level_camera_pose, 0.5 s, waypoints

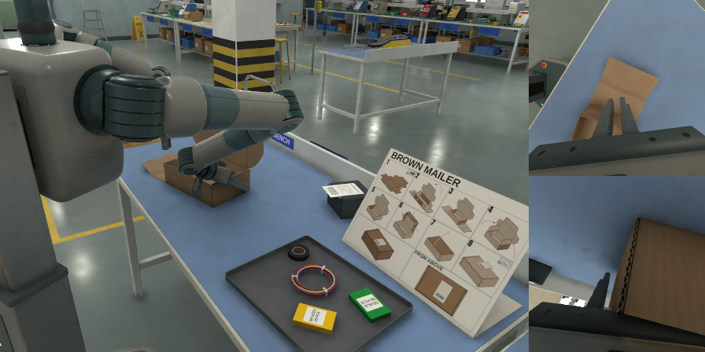R -71 654 1270, 57 61 55, -75 12 65, 32. L -367 575 1452, 1 100 -3, 19 2 98, 15. Base. Camera 684, 1 43 90, 100 -1 0
R482664567557561555425512565032 L408644613501600497519502598015 B500500500

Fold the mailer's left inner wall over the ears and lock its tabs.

R481664567553561558427500568032 L392654629506600493443509582000
